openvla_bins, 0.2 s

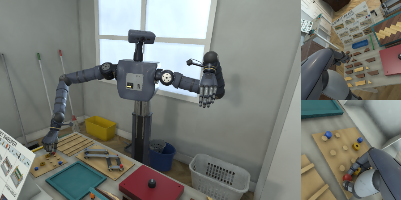R -620 333 1128, -6 95 30, -14 29 -95, 4, tips 15 34 124, 16 61 125, 6 44 69, -10 40 60, -21 40 55. L 249 4 852, -6 95 30, 27 -28 92, 96, tips 15 12 123, 21 -106 124, 4 -106 125, -13 -107 122, -28 -104 102. Base. Camera 718, 6 -95 -30

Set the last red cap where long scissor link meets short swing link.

128 125 127 128 128 128 0 128 128 128 128 128 128 128 128 127 128 128 127 128 128 127 128 128 128 128 128 128 255 128 128 128 128 128 128 128 128 128 128 128 128 128 128 128 128 128 128
